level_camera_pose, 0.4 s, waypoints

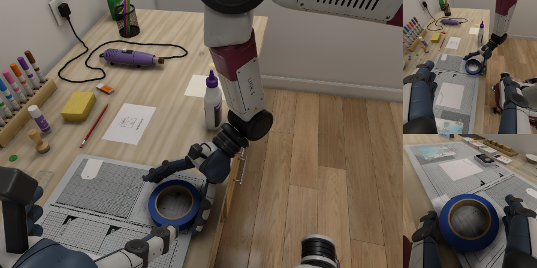R -95 566 330, -71 50 -50, -65 -17 74, 126, tips 0 -75 145, 23 74 147, 0 74 147, -23 74 147. L -130 293 145, 6 62 78, 99 8 -14, 126, tips 0 76 145, 23 -74 147, 0 -74 147, -23 -74 147. Camera 1362, -5 74 67, 100 7 0
R476641332429550450435483574126t500500500i500500500m500500500r500500500 L467573286506562578599508486126t500500500i500500500m500500500r500500500

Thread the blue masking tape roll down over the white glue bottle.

R476641332429550450435483574117t500516504r500478505
